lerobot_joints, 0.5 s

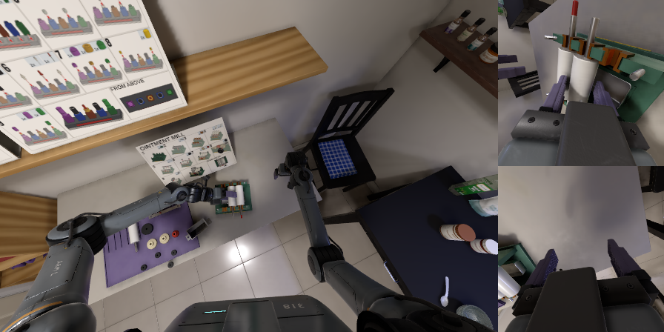R joints 6 -1 -5 86 0 -92 5, 469 -208 117, 0 0 -100, 0 -100 0, 94. L joints 41 40 -91 82 -25 10 -61, 388 81 80, 3 -72 -69, -3 69 -72, 52. Torso joints 632. Base. Camera 216 -3 940, 36 -2 -93, -6 -100 0
{"right_j1.pos": 6.2, "right_j2.pos": -0.6, "right_j3.pos": -5.0, "right_j4.pos": 86.1, "right_j5.pos": -0.3, "right_j6.pos": -92.4, "right_j7.pos": 5.3, "right_grip.pos": 100, "left_j1.pos": 41.3, "left_j2.pos": 40.3, "left_j3.pos": -91.2, "left_j4.pos": 82.0, "left_j5.pos": -24.9, "left_j6.pos": 10.2, "left_j7.pos": -61.2, "left_grip.pos": 55, "t1.pos": 632.4, "forward.pos": 0.0, "left.pos": 0.0, "turn_left.pos": 0.0}

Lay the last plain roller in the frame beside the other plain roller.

{"right_j1.pos": 6.3, "right_j2.pos": -0.6, "right_j3.pos": -5.0, "right_j4.pos": 86.1, "right_j5.pos": -0.3, "right_j6.pos": -92.4, "right_j7.pos": 5.3, "right_grip.pos": 100, "left_j1.pos": 41.8, "left_j2.pos": 41.5, "left_j3.pos": -90.8, "left_j4.pos": 84.3, "left_j5.pos": -25.6, "left_j6.pos": 9.3, "left_j7.pos": -60.4, "left_grip.pos": 55, "t1.pos": 632.4, "forward.pos": -0.1, "left.pos": -0.1, "turn_left.pos": 0.0}
